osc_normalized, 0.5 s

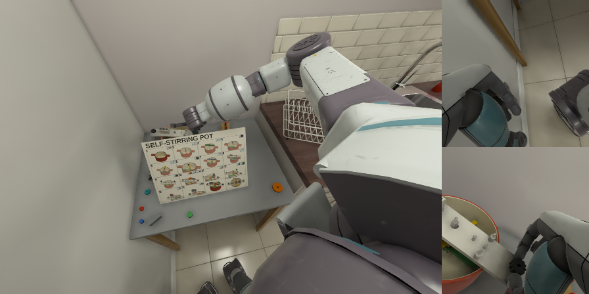R 691 -298 890, 4 -2 -100, 84 -53 4, 14, tips 25 34 133, 28 81 135, 9 56 87. L 80 221 561, -45 -1 -89, -89 0 45, 30, tips 21 -33 153, 30 -83 154, 6 -83 155. Base. Head -36 51. Camera 105 -45 1532, 51 -37 -78, -59 -81 0

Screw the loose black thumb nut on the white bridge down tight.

[0.000, 0.000, 0.000, 0.000, 0.000, 0.000, 0.97, -0.060, 0.054, -0.007, 0.057, -0.062, -0.009, 0.000, 0.000, 0.000, 0.000, 0.000, 0.000, 0.000, 0.000, 0.000, 0.50, 0.000, 0.000, 0.000, 0.000, 0.000, 0.000, 0.000, 0.000, 0.000, 0.000, 0.000, 0.000, 0.000, 0.000]
